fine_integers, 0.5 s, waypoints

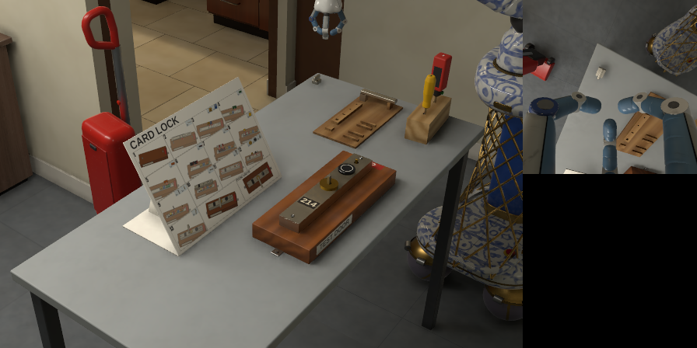R 390 -525 176, -1 0 -100, 0 100 0, 25, tips 0 -21 132, 17 10 133, -18 10 133. Base. Camera 2230 760 1151, -63 -53 -56, -65 76 0
38999,-52479,17588,-46,-31337,-36,2485,0,-2088,13243,1737,1008,13251,-1754,1024,13260,0,0,0

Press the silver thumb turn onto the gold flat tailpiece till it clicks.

40115,-54557,4971,1306,-31365,76,2520,0,-2078,13239,1760,1018,13264,-1773,1041,13274,-1,-6,0
